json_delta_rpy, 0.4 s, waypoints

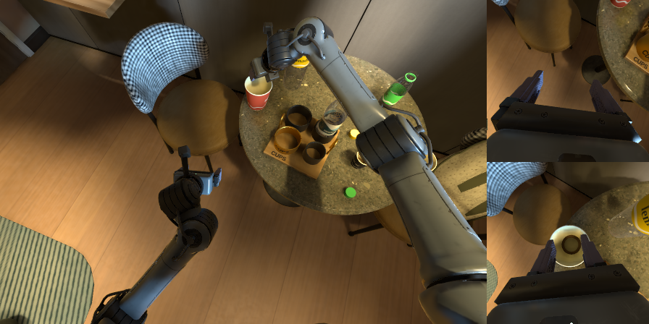R 750 -159 951, 49 11 -87, 22 -98 0, 49. L 450 76 901, 55 -15 -82, -26 -97 0, 91. Base. Camera 215 -10 1541, 36 -6 -93, -17 -99 0

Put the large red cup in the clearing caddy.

{"right": {"position": {"x": -2.6, "y": -0.1, "z": -27.3}, "rotation": {"roll": 0.0, "pitch": 0.0, "yaw": -0.6}}, "left": {"position": {"x": -0.4, "y": 0.5, "z": 0.3}}, "base": {"forward": 0.0, "left": 0.1, "turn_left": 0.0}}
